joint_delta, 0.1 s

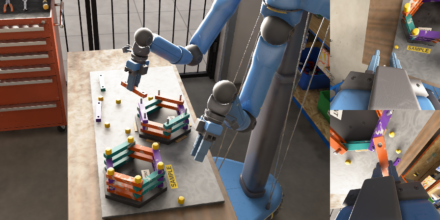R joints -26 32 96 0 -114 -105, 575 28 1062, 23 11 -97, 73 64 24, 21. L joints 41 15 132 0 -114 -45, 425 516 1115, 41 36 -84, 1 -92 -39, 32. Torso joints 732. Base. Camera 743 1385 2020, -18 -76 -62, -98 19 4

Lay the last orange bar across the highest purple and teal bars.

R446502493498502488479 B500500500
